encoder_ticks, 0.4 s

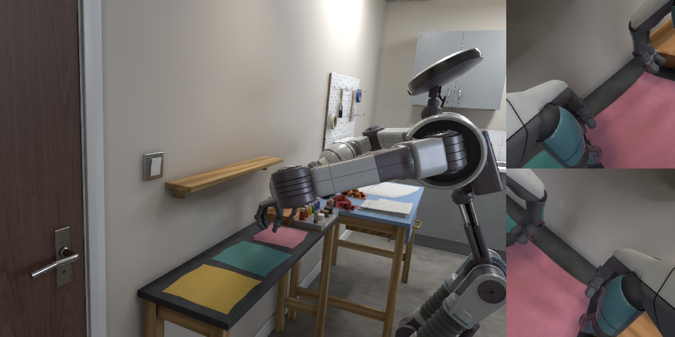R joints 106 51 -108 114 38 -55 75, 692 -153 868, 0 0 -100, 99 17 0, 30, tips 22 33 153, 30 83 155, 6 83 155. L joints 95 41 -96 113 35 -66 75, 688 45 867, 1 0 -100, -98 18 -1, 31, tips 22 -33 153, 30 -84 154, 6 -83 154. Torso joints 487. Base. Camera 51 1520 1437, 44 -88 -19, -89 -46 6
3251,2623,814,3345,2482,1425,2903,30,22,33,153,30,83,155,6,83,155,3131,2509,959,3328,2447,1296,2902,31,22,-33,153,30,-84,154,6,-83,154,487,0,0,2048

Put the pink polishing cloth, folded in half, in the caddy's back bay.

3227,2614,816,3330,2456,1433,2913,31,22,33,153,30,83,155,6,84,155,3113,2507,956,3314,2428,1310,2903,31,21,-33,153,30,-84,154,6,-84,154,487,0,0,2048
